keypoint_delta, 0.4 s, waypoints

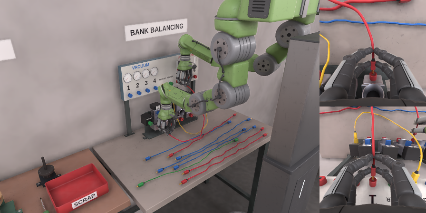R 142 535 1431, 0 100 -1, -77 0 -64, 1, tips 19 -6 148, 18 12 148, -18 12 146, -18 -10 145. L 21 743 1209, 0 100 0, -81 0 -59, 1, tips 18 9 148, 18 -8 148, -18 -10 146, -18 13 146. Base. Camera 1590, -1 43 90, 100 3 0

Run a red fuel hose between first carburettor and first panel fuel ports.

R495499505497499500503499506t500531480i500458470m500462476r500535477 L495498505503501505495501500t500468480i500543468m500537475r500463476 B500500500
